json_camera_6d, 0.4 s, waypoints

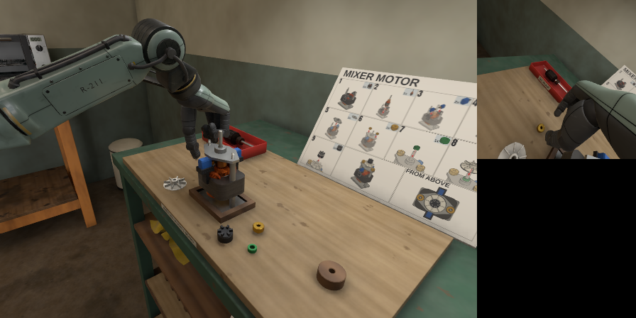R -83 -28 635, -2 90 43, 57 -35 75, 20, tips 19 28 149, 20 84 150, 8 52 89, -13 48 79. Camera 350, 2 -90 -43
{"arm": {"position": [-0.083, -0.028, 0.635], "rotation": [-0.823, -0.262, 0.504, 0.568, -0.346, 0.747], "gripper": 0.020, "thumb": [0.019, 0.028, 0.149], "index": [0.020, 0.084, 0.150], "middle": [0.008, 0.052, 0.089], "ring": [-0.013, 0.048, 0.079]}}

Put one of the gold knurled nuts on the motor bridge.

{"arm": {"position": [-0.086, 0.002, 0.656], "rotation": [-0.847, -0.247, 0.471, 0.531, -0.357, 0.768], "gripper": 0.008, "thumb": [0.019, 0.039, 0.147], "index": [0.021, 0.072, 0.148], "middle": [0.008, 0.052, 0.087], "ring": [-0.013, 0.048, 0.078]}}
